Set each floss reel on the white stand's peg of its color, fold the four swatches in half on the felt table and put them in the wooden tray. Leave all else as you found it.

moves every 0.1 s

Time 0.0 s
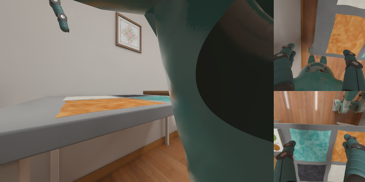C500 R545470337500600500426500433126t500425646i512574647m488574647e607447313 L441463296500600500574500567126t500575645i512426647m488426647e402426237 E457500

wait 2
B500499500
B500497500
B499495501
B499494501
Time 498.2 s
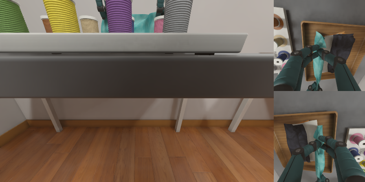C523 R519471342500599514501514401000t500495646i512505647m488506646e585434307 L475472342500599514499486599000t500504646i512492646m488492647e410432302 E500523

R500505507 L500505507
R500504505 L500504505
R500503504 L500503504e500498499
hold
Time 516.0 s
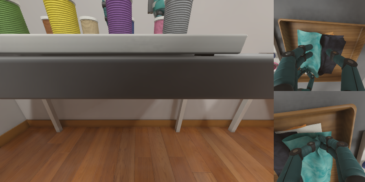C523 R520493345500600499494499400000t500494643i512506645m488507645e585446311 L475474360500600505499495600035t500527646i512475646m488475646e422435308 E500523

R499495499
R499496497
R500497495
R501497494
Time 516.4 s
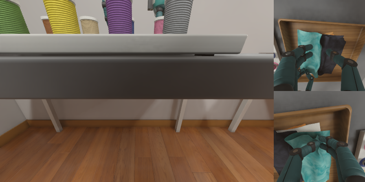C523 R520492344500600499494499400000t500494643i512506645m488507645e585445310 L475474360500600505499495600035t500527646i512475646m488475646e422435308 E500523

R501499493
R501501493
R501502494
R501503495
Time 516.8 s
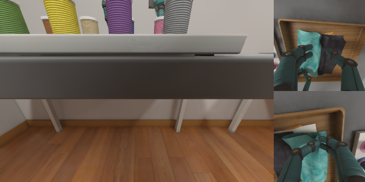C523 R520492341500600500494500400000t500494643i512506645m488507645e586445310 L475474360500600505499495600035t500527646i512475646m488475646e422435308 E500523

hold
hold
hold
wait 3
R500499500t500508496i500493497m500494497
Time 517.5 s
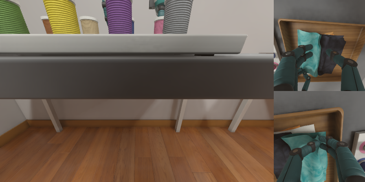C523 R520492341500600499494499400000t500494643i512506645m488507645e587446310 L475474360500600505499495600035t500527646i512475646m488475646e422435308 E500523

R500498500t500499500i500501500m500501500
R500497500t500489502i500511501m500510501
Rt500486503i500514502m500512502
R500498500t500487502m500511502
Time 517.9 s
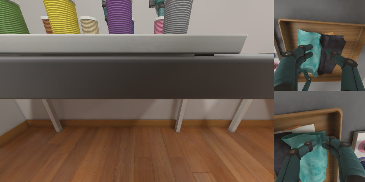C523 R520491341500600499494499400016t500483645i512516646m488516646e587445309 L475474360500600505499495600035t500527646i512475646m488475646e422435308 E500523

R500498500t500493501m500506501
R500497500t500498500
R500497500i500501500
R500496500
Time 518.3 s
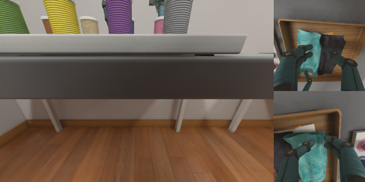C523 R520490340500600499494499400024t500479646i512520647m488520647e586445309 L475474360500600505499495600035t500527646i512475646m488475646e422435308 E500523

R500495501
R500492501501499500500
R500489501
R500486503501498500500
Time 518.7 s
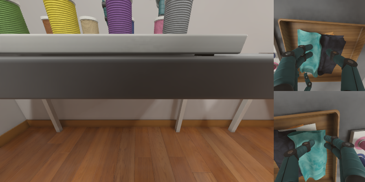C523 R520486341500600500495500400024t500479646i512520647m488520647e586443309 L475474360500600505499495600035t500527646i512475646m488475646e422435308 E500523

R500484505501498500500
R499484507502498500500
R499484510502498500500
R499485512502498500500
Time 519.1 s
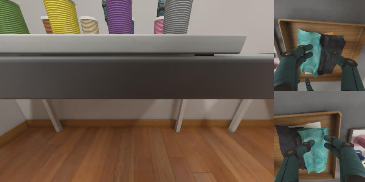C523 R520479345500600503498503400024t500479646i512520647m488520647e584440309 L475474360500600505499495600035t500527646i512475646m488475646e422435308 E500523

R500487512502498500500
R500489511
R499491509501499500500
R499493507
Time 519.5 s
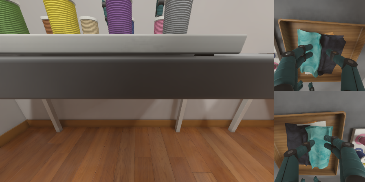C523 R520474349499600504500504400024t500479646i512520647m488520647e581438309 L475474360500600505499495600035t500527646i512475646m488475646e422435308 E500523

R500495504501499500500
R500498502
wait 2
R500500500
R500499500t500496500i500504500m500504500 L500499500t500504500i500496500m500496500
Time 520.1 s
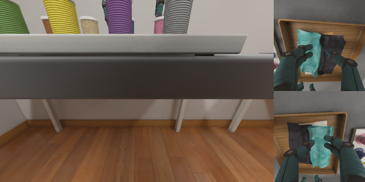C523 R520473350499600505501505400024t500479646i512520647m488520647e580438309 L475474360500600505499495600035t500527646i512474646m488475646e422435308 E500523

R500496500t500488500i500512500m500512500e498494499 L500496500t500513500i500487500m500487500
R500493500501501499500t500480500i500520500m500520500e500490496 L500493500t500520500i500480500m500480500
R501488500t500475500i500525500m500525500e499486495 L499489499501499500500t500525500i500475500m500475500
R502485499501501500500t500473500i500527500m500527500e500485494 L498485499502498500500t500523500i500473500m500473500
